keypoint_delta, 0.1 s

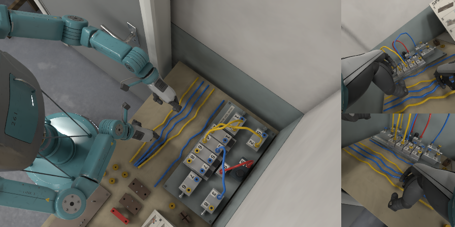R -115 1353 304, 2 89 45, 85 22 -48, 26, tips 16 18 107, 16 76 108, 6 43 74. L -23 1218 350, 13 96 -26, -83 24 50, 27, tips 16 -18 107, 16 -76 108, 6 -44 74. Base. Camera 1406, -1 97 26, 100 1 0

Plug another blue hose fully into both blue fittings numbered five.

R502495518494519467501514455t500496501i500503501m500500501 L513493488485503528489509516t499502501i500498501m500500500 B500500500
